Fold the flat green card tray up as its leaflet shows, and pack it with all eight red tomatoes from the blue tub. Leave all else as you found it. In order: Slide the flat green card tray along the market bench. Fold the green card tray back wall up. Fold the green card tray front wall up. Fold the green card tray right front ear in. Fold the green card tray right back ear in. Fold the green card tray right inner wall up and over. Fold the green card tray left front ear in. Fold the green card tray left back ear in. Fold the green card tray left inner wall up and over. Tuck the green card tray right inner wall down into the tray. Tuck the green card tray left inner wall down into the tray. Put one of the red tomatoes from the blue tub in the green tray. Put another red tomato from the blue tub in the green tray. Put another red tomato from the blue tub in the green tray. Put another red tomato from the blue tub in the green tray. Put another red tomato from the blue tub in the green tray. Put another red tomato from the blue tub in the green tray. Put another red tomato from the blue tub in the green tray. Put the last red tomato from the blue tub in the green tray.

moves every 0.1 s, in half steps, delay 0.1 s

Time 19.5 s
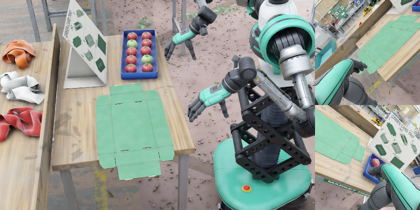C538 R522720618501600501400501503096t515488623i521606624m504606625r487607622l472604602e552679702 L539707505499600500600501497096t515512623i521394624m504394625r487393622l472396602e627715502

hold
B500503502
B500511507
B499522513
B499533519
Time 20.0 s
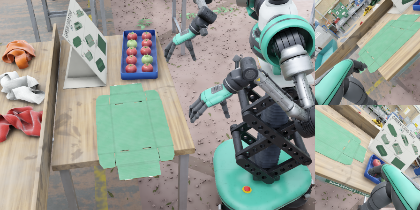C538 R522720615501600500400501502096t515488623i521606624m504606625r487607622l472604602e551679700 L541707502499600500600501498096t515512623i521394624m504394625r487393622l472396602e627715501

B498542524
B498548528
B498551530
B498551531
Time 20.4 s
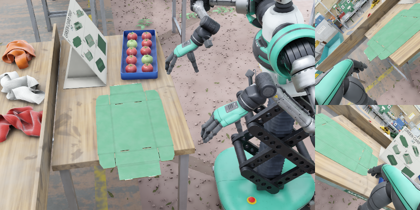C538 R523720588501600501400501495096t515488623i521606624m504606625r487607622l472604602e546679679 L549708477499600500600501506096t515512623i521394624m504394625r487393622l472396602e635715484

B498549530
B498544527
B498537522
B499529517
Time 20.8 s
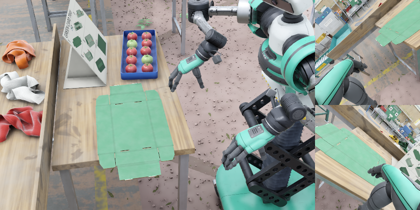C538 R526720559501600501401501486096t515488623i521606624m504606625r487607622l472604602e541679651 L562708451499600500599501514096t515512623i521394624m504394625r487393622l472396602e647715465

B499518511
B500507505
hold
hold
